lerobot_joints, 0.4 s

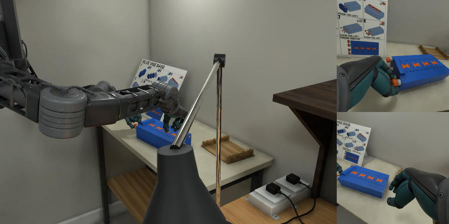R joints 72 54 -81 91 89 -43 19, 610 -184 145, -14 35 -93, 93 36 0, 20, tips 15 29 124, 24 64 125, 6 64 125, -10 40 66. L joints 9 27 -28 113 17 -61 78, 536 105 53, 16 -63 -76, -90 -41 14, 14, tips 15 -26 124, 15 -67 126, 7 -44 73, -10 -40 65. Torso joints 429. Base. Camera 271 -1178 595, 29 89 -34, 95 -31 0
{"right_j1.pos": 72.0, "right_j2.pos": 53.6, "right_j3.pos": -81.3, "right_j4.pos": 91.3, "right_j5.pos": 89.4, "right_j6.pos": -43.1, "right_j7.pos": 18.8, "right_grip.pos": 21, "right_thumb_x.pos": 15.0, "right_thumb_y.pos": 28.9, "right_thumb_z.pos": 124.0, "right_index_x.pos": 23.7, "right_index_y.pos": 64.4, "right_index_z.pos": 124.9, "right_middle_x.pos": 6.4, "right_middle_y.pos": 64.3, "right_middle_z.pos": 124.8, "right_ring_x.pos": -10.2, "right_ring_y.pos": 40.3, "right_ring_z.pos": 65.8, "left_j1.pos": 9.4, "left_j2.pos": 27.4, "left_j3.pos": -28.1, "left_j4.pos": 112.8, "left_j5.pos": 17.5, "left_j6.pos": -61.5, "left_j7.pos": 77.8, "left_grip.pos": 15, "left_thumb_x.pos": 14.8, "left_thumb_y.pos": -26.2, "left_thumb_z.pos": 124.3, "left_index_x.pos": 14.7, "left_index_y.pos": -66.8, "left_index_z.pos": 125.8, "left_middle_x.pos": 6.5, "left_middle_y.pos": -43.9, "left_middle_z.pos": 72.8, "left_ring_x.pos": -9.9, "left_ring_y.pos": -40.2, "left_ring_z.pos": 65.1, "t1.pos": 428.8, "forward.pos": 0.0, "left.pos": 0.0, "turn_left.pos": 0.0}

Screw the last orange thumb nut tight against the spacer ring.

{"right_j1.pos": 72.0, "right_j2.pos": 53.6, "right_j3.pos": -81.2, "right_j4.pos": 91.3, "right_j5.pos": 89.5, "right_j6.pos": -43.1, "right_j7.pos": 18.8, "right_grip.pos": 22, "right_thumb_x.pos": 15.1, "right_thumb_y.pos": 28.9, "right_thumb_z.pos": 124.0, "right_index_x.pos": 23.7, "right_index_y.pos": 64.4, "right_index_z.pos": 124.9, "right_middle_x.pos": 6.4, "right_middle_y.pos": 64.5, "right_middle_z.pos": 124.9, "right_ring_x.pos": -10.2, "right_ring_y.pos": 40.2, "right_ring_z.pos": 65.9, "left_j1.pos": 11.1, "left_j2.pos": 27.1, "left_j3.pos": -27.4, "left_j4.pos": 111.5, "left_j5.pos": 22.7, "left_j6.pos": -64.1, "left_j7.pos": 77.0, "left_grip.pos": 0, "left_thumb_x.pos": 15.5, "left_thumb_y.pos": -31.2, "left_thumb_z.pos": 123.6, "left_index_x.pos": 16.3, "left_index_y.pos": -58.6, "left_index_z.pos": 124.1, "left_middle_x.pos": 6.5, "left_middle_y.pos": -43.3, "left_middle_z.pos": 74.5, "left_ring_x.pos": -9.9, "left_ring_y.pos": -40.2, "left_ring_z.pos": 65.0, "t1.pos": 428.8, "forward.pos": 0.1, "left.pos": 0.1, "turn_left.pos": 0.0}
